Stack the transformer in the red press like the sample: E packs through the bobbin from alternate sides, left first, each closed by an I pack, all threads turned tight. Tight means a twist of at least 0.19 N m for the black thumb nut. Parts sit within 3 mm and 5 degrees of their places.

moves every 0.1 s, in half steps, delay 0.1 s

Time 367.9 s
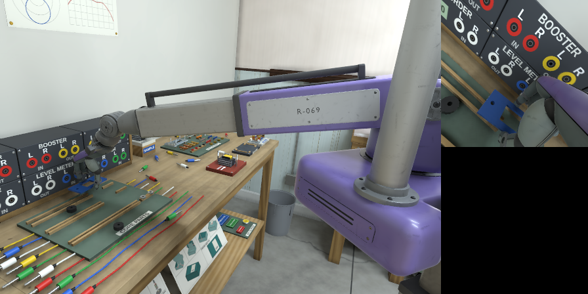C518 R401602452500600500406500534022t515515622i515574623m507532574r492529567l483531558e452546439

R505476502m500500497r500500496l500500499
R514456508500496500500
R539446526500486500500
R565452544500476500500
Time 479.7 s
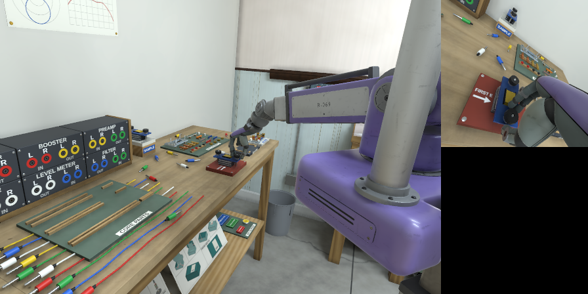C518 R523598523501600500423501564030t515525622i524570623m506570623r492531578l482532570e556542486

R501498504499382503500
R499498503498382501500
R501498502498384501500
R501498502498382501500
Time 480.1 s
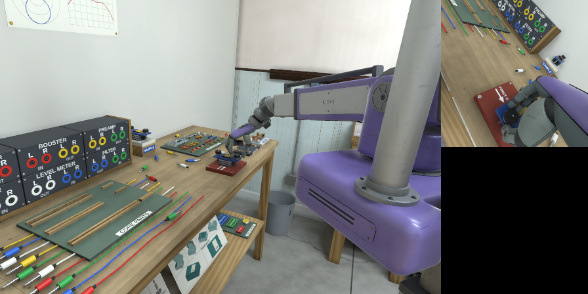C518 R523598524500600501400501492029t515525622i524570623m506570623r492531578l482532571e558543506

R501498502498384501500
R501498502498382501500t500503500i500498500m500496500
R500498500498382501500t500504500i500497500m500495500
R500498500497394499500t500504500i500497500m500495500
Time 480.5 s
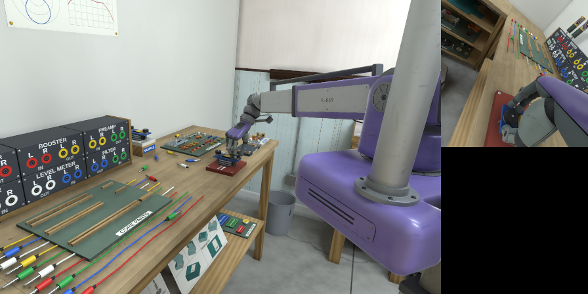C518 R523598524500600501435501424028t515526622i524569623m506569623r492531578l482532571e547543524

R500500500499416498500t500504500i500497500
R500500500499446498500t500504500i500497500m500500499
R500498500498474501500t500499500i500497500
R502498499498492501500i500496500m500501500
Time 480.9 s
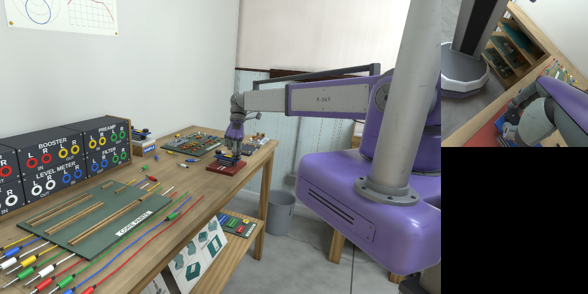C518 R522599524500600501487501401021t515529622i524566623m506565623r492531578l482532571e533544529

Rt500506498i500498499m500496499r500500499l501500500
Rt501513497i499496499m500493499r500499496l501499497
Rt501510498i499497499m500495499l502499496
Rt501510497i499495499m499495498r500499496
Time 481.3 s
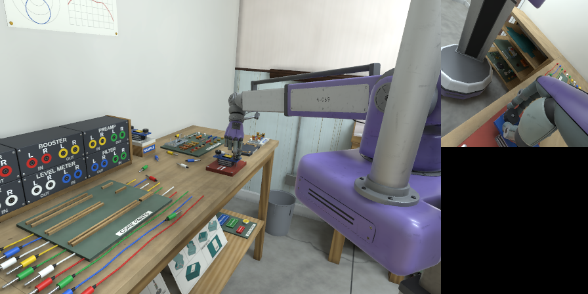C518 R522599524500600500491500400019t515530622i524565623m507564622r492531577l482532570e532544530

R502500499t501511497r500499496l502500496
Rt501512496i499494499m500494498r500499496l501499496
Rr500499496l501499496
Rt502512496r500499496l501499496
Rr500499496l501500497
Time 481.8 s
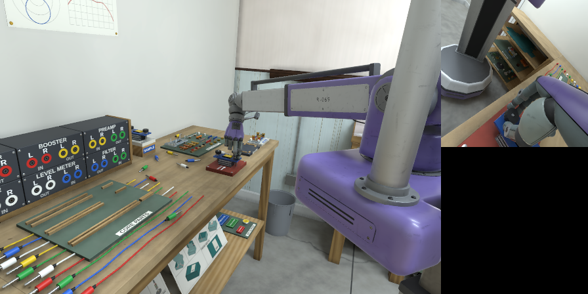C518 R522599524500600500491500400018t515531622i523565623m506564623r492530572l483530563e532544530

Rt502513495i499493498m499492497r500499496l501500497
R502500499500504500500t502516495i499491498m499491497r500499496
R504500499500522500500t502513495i499493498m499493497r500500496l500501498
R504500501500544500500t502511497i499494499m500494498
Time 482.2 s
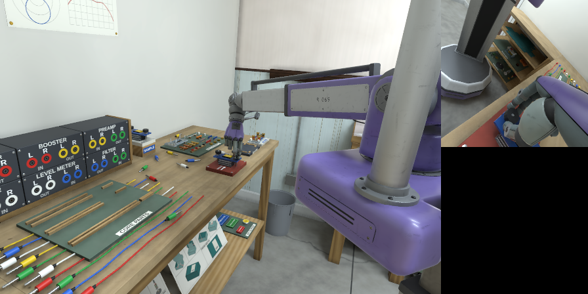C518 R522599524500600500489500401017t515531622i523564623m506563623r492528567l484530558e532544530

R504500499502576499500t502513496r500500497l500501499
R504500499502598499500t502514495i499492498m500493497r500500497
R504500499500612500500t502516495i499491498m500491497
R504500499501616502500
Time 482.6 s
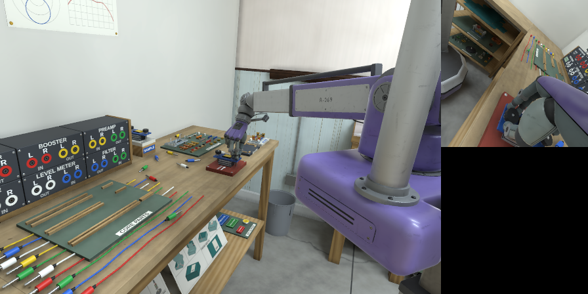C518 R522599524501600500440501420017t514531622i523564623m506564622r492528564l483531556e543544527

R504500499501618502500i499492498
R503500497501616502500
R503500497501616502500
R503500497503616501500
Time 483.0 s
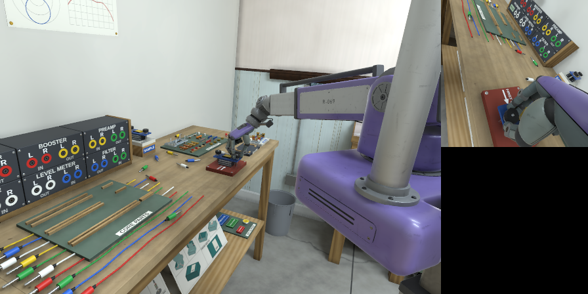C518 R522599524500600499401500485017t514531622i524564623m507563623r492528564l483531556e556543512

R503500497502616499500
R501500497502614499500
R501500497503608501500
R501500497503604501500
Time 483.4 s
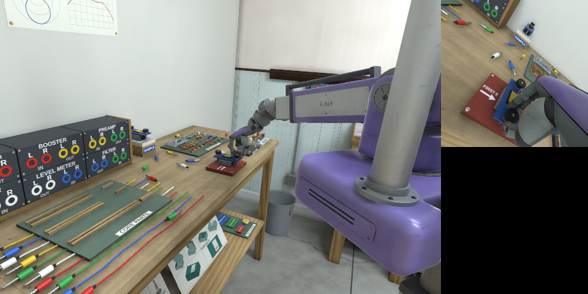C518 R523599524501600499419501559017t515532622i524565623m507563623r492528564l483531556e557543491

R501500497502600499500
R499500498502600499500
R499500498502602499500
R499500498502608499500
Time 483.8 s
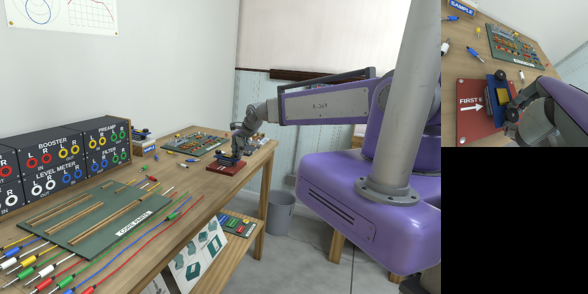C518 R522599524500600499475501597017t515532622i524565623m507564623r492528564l483531556e548542478

R498500501501614497500
R498500501501614497500
R498500501501614497500
R500500500500614500500
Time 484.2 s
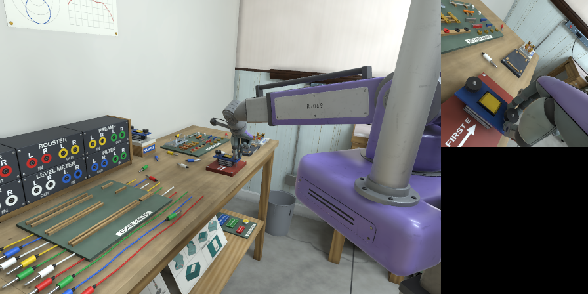C518 R522599524500600500548500588017t514532622i524564623m507563623r492528564l483531556e530543478

R501500502500616500500t504516494m499491496
R501502502499616498500
R501502502497616499500
R501500502497616499500
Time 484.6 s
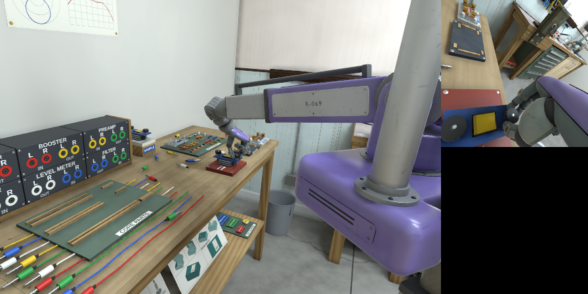C518 R522599524499600501596500528017t516531622i524564623m506563622r492528564l483531556e514544490

R501500504497604499500t501509497i499496499m500496498r500500499
R501500504497584499500t500501500i500499500m500499500r500500499
R501498502497548499500t500499500i500501500m500501500r499500500
R501496502500498500500r499500500
